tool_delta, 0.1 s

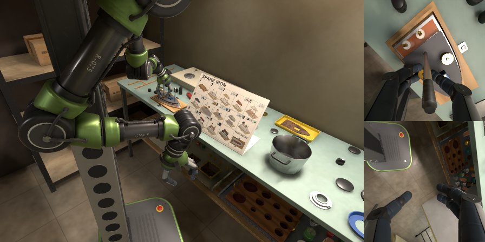R 31 623 514, 29 95 10, 89 -31 33, 49, tips 0 -34 146, 12 32 147, -12 32 147. L -88 720 1282, -1 100 0, 100 1 4, 13, tips 0 17 145, 12 -12 147, -12 -15 147. Base. Camera 775, 3 59 81, 100 -4 0

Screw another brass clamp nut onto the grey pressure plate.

R500500500500500500501t500500500i500500500m500500500 L501500501500500460505t500503500i500497500m500498499 B500500500
